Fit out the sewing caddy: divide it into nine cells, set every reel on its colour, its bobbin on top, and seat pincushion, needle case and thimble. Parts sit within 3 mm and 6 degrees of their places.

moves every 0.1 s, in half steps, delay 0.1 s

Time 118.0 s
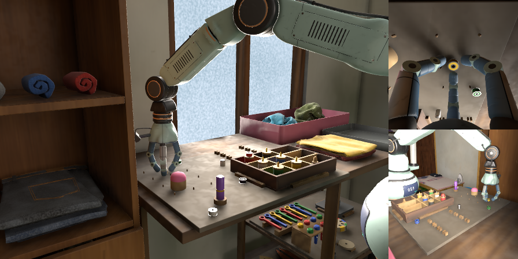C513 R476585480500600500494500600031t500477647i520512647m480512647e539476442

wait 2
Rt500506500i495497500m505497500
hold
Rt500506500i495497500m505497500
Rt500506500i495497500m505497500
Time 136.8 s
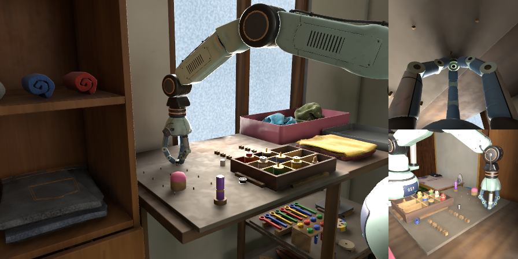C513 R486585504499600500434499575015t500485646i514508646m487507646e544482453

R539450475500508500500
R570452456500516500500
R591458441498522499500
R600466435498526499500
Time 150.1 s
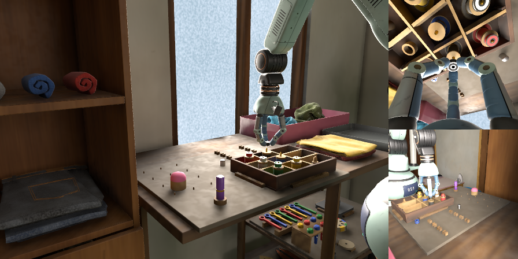C513 R558567493500600500410500544015t500485646i513507647m486508647e581436444

R499510494
R499514497
R500516500
R499518502
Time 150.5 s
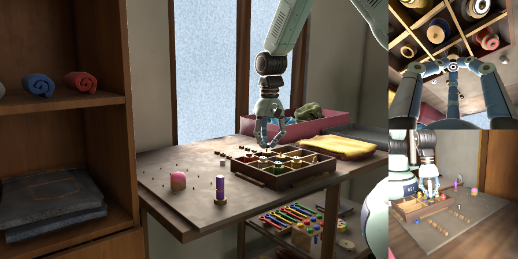C513 R558569492500600500410500544015t500484646i513507647m487508646e580437444

R500518500m509496496
R500516500
hold
Rt500502499m507496496
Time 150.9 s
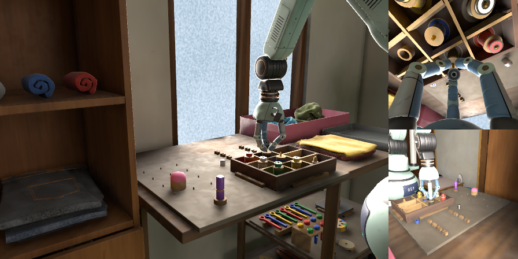C513 R558572492500600500410500544003t500490643i507504643m491505644e579439446

Rt500501500m507496497
hold
Ri497499498m505498498
Ri499500500m502499499
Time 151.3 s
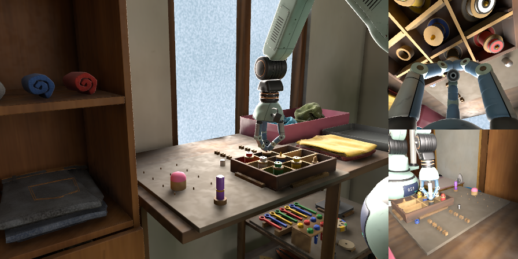C513 R558572492500600500410500544001t500492643i506503643m491504644e579439446

Rt500499500i501501500m499501500
Rt500496500i503502500m497502500
Rt500494500i504503500m496503500
Rt500492502i509506502m493505501
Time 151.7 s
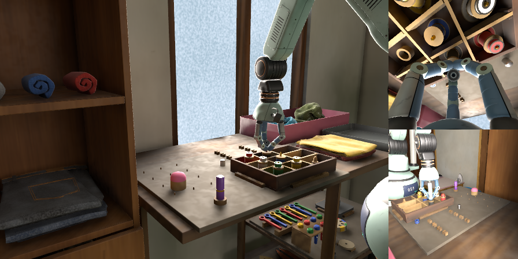C513 R558572492500600500410500544004t500491643i507503643m489506644e579439446

Rt500492503i509506503m493504502
Rt500493503m495503502
Ri504503502
Rt500497501i503502501
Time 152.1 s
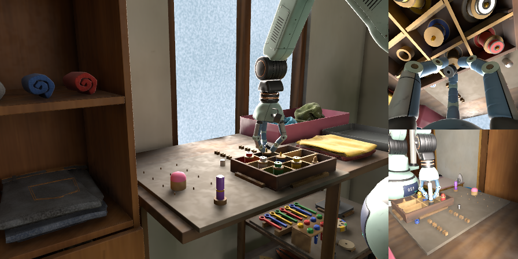C513 R558572492500600500410500544023t500481646i516509645m482510646e579439446

R501496503
R501478506
R508460514500496500500m499501500
R525458544500486500500
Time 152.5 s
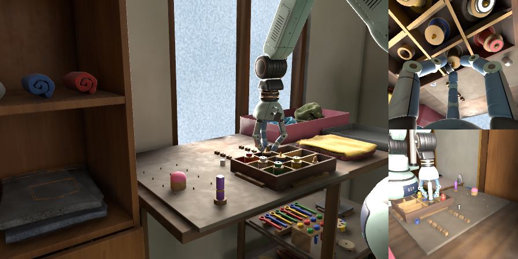C513 R558570493500600500410500544027t500478647i519511646m482510646e580438445

R539470574498476499500
R547488591498470499500
R551508593501466498500
R545538580501468498500
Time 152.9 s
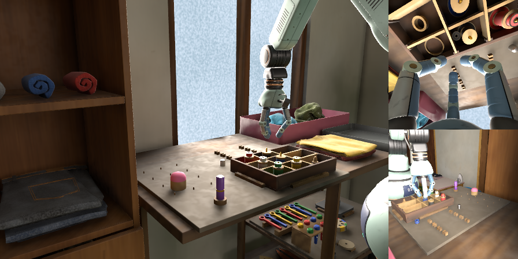C513 R565563507500600499404500529028t500478647i519511647m481511646e585439449

R533562561500472500500
R519564538502482501500
R508550514503490499500
R501528503
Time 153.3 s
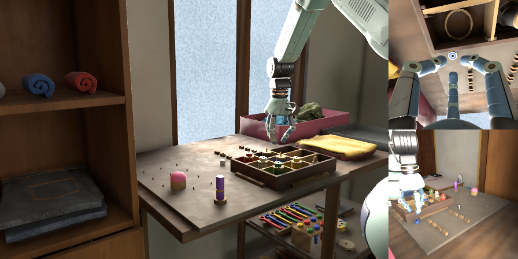C513 R573574520500600499400500509028t500478647i519511647m481511646e587449462

R498510499
hold
hold
R497472493500492500500t500496500i503502500m497502500
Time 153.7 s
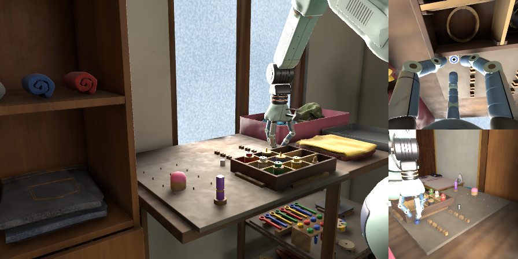C513 R573578521500600500400500507028t500478647i519511647m481511646e586451463

R491444480500482500500
R473438448500462500500
R455446418500442500500
R445464400500434500500
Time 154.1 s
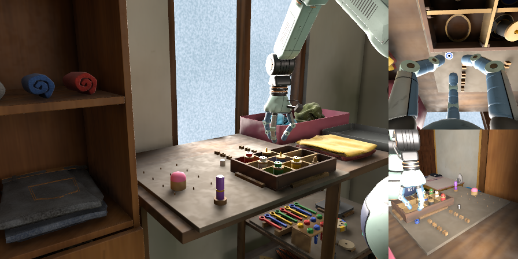C513 R570569515500600500400500491035t500475647i522513647m478513646e586444456

R445488400500436500500
R457512421500452500500
R476526452500474500500
R489520479498490499500
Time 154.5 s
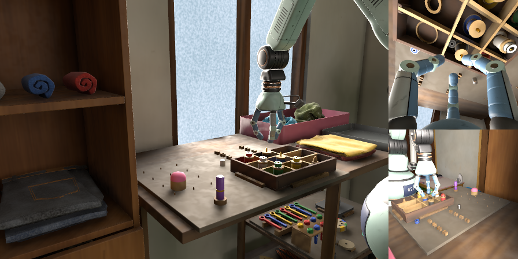C513 R559565495500600501414500448035t500474647i522513647m478513646e582436444

R496508495
R500502500499500502500
R500500500
hold
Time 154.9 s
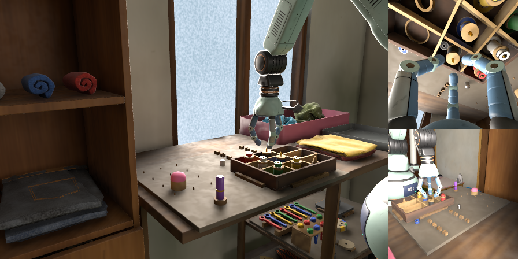C513 R558568492500600500417500444035t500474647i522513647m478513646e581437444

hold
hold
R499512502
R499526502
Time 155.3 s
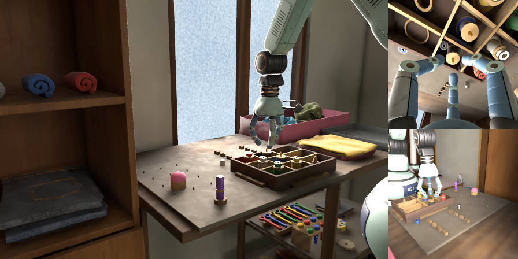C513 R558568492500600500417500444035t500474647i522513647m478513646e581437444

R499532502
R500530500
R500520500
R500512500
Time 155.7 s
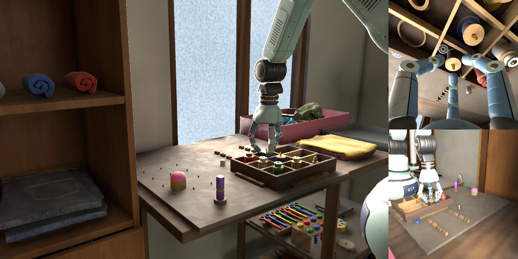C513 R558574493500600500417500444035t500474647i522513647m478513646e579440447

hold
hold
Rt500505500i496497500m503498500
hold
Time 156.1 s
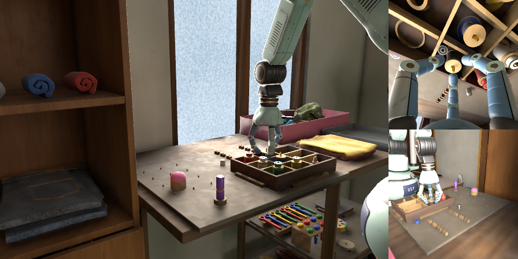C513 R558575493500600500417500445035t500474647i522513646m478513646e578441448

Rt500505500m504498500
Rt500505500i496498500m504498500
Rt500503500i496498500m504498500
Rt500502499i498499499m501499499
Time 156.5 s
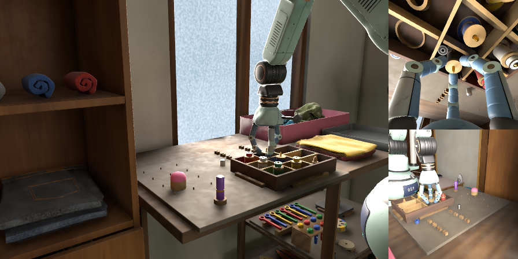C513 R558575493500600500417500445025t500480647i518511647m482511647e578441448

Rt500506497i493496496m506496497
Rt500510495i488493493m512493494
Rt500511495i486492493m513492493
R500494500
R500488500m512493494
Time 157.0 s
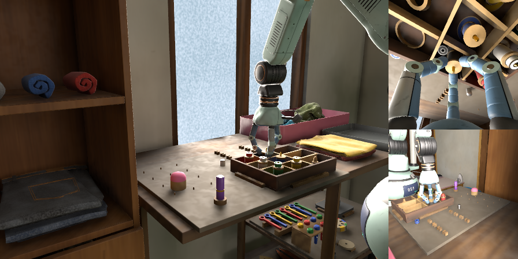C513 R558575493500600500417500445023t500481646i517510646m483510646e578441448

R501478498m512494494
R501470498
R500464500
R500460500
